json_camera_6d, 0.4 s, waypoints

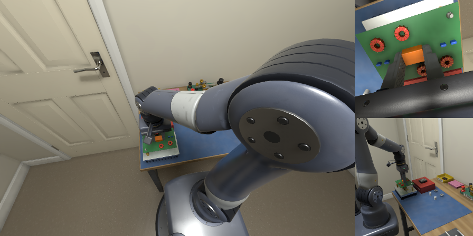R -80 84 585, 1 60 80, -98 15 -11, 29. Base. Camera 624, 0 -60 -80
{"arm": {"position": [-0.080, 0.084, 0.585], "rotation": [0.182, 0.784, -0.593, -0.983, 0.148, -0.106], "gripper": 0.029}, "base": [0.000, 0.000, 0.000]}

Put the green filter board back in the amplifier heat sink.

{"arm": {"position": [-0.080, 0.090, 0.593], "rotation": [0.182, 0.785, -0.592, -0.983, 0.148, -0.107], "gripper": 0.021}, "base": [0.000, 0.000, 0.000]}
